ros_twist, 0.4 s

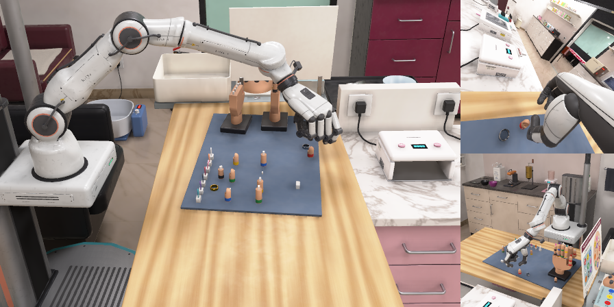R 860 65 66, 10 -5 -99, 81 -58 11, 17, tips 24 39 154, 24 94 157, 9 62 105, -14 57 93, -30 56 85. Base. Camera 714 -1308 823, -8 86 -50, 100 8 -2

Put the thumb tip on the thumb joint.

twist: {linear: {x: -0.034, y: 0.022, z: -0.005}, angular: {x: -0.01, y: -0.01, z: -0.50}}
gripper: {position: 0.017}
thumb: {thumb_x: 0.000, thumb_y: 0.000, thumb_z: 0.000}
index: {index_x: 0.000, index_y: 0.000, index_z: 0.000}
middle: {middle_x: 0.000, middle_y: 0.000, middle_z: 0.000}
ring: {ring_x: 0.000, ring_y: 0.000, ring_z: 0.000}
little: {little_x: 0.000, little_y: 0.000, little_z: 0.000}
cmd_vel: {linear: {x: 0.000, y: 0.000}, angular: {z: 0.000}}
